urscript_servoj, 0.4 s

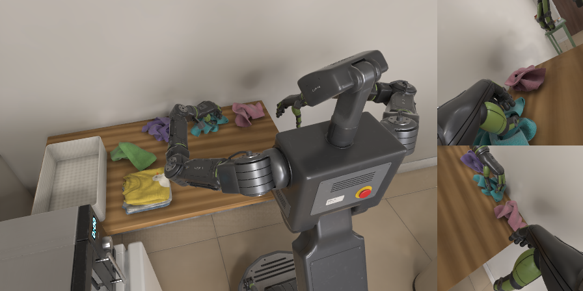R joints 73 46 -75 127 53 -77 54, 433 -98 1009, 0 -1 -100, 90 43 -1, 84, tips 15 -3 125, 21 96 126, 4 97 125, -13 97 121, -28 96 107. L joints 51 34 -42 63 107 -57 -67, 614 159 939, 19 -41 -89, -39 80 -45, 17, tips 15 -31 124, 21 -63 125, 4 -63 125, -12 -64 121, -28 -63 109. Torso joints 467. Base. Camera -444 442 1863, 68 -19 -71, -29 -95 -3
servoj([1.2747, 0.8059, -1.3018, 2.2145, 0.9202, -1.3488, 0.9427]) # right
rq_move(32) # right
set_thumb([0.015, -0.003, 0.125]) # right
set_index([0.021, 0.096, 0.126]) # right
set_middle([0.004, 0.097, 0.125]) # right
set_ring([-0.013, 0.097, 0.121]) # right
set_little([-0.028, 0.096, 0.107]) # right
servoj([0.8819, 0.5905, -0.7366, 1.0955, 1.8702, -0.9936, -1.1627]) # left
rq_move(209) # left
set_thumb([0.015, -0.031, 0.124]) # left
set_index([0.021, -0.063, 0.125]) # left
set_middle([0.004, -0.063, 0.125]) # left
set_ring([-0.012, -0.064, 0.121]) # left
set_little([-0.028, -0.063, 0.109]) # left
set_torso([0.467])
set_base([0.000, 0.000, 0.0000])

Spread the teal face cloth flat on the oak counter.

rq_move(33) # right
set_index([0.022, 0.096, 0.126]) # right
set_middle([0.004, 0.096, 0.125]) # right
set_ring([-0.012, 0.097, 0.122]) # right
set_little([-0.028, 0.098, 0.106]) # right
rq_move(246) # left
set_thumb([0.015, -0.039, 0.124]) # left
set_index([0.021, -0.056, 0.125]) # left
set_middle([0.004, -0.055, 0.125]) # left
set_ring([-0.012, -0.057, 0.121]) # left
set_little([-0.028, -0.055, 0.109]) # left
set_base([0.000, 0.000, 0.0001])
